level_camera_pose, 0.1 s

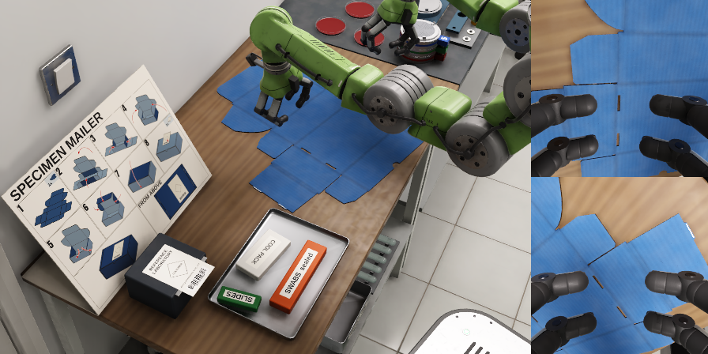R 297 1009 1398, -21 97 -12, 95 23 22, 42, tips 18 -31 133, 18 27 130, -18 27 130, -18 -27 130. L 51 1011 1174, 15 98 16, 66 -21 72, 38, tips 18 30 132, 18 -24 129, -18 -24 129, -18 24 129. Base. Camera 1129, 0 72 69, 100 0 0
R574752599479597488595523522042t500500500i500500500m500500500r500500500 L513753544515598516566479572038t500500500i500500500m500500500r500500500 B500500500

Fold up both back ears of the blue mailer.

R567754600480597485585525547044t500501498i500503500m500503500r500497500 L508754543516597517566476571044t500501500i500494502m500494502r500506502
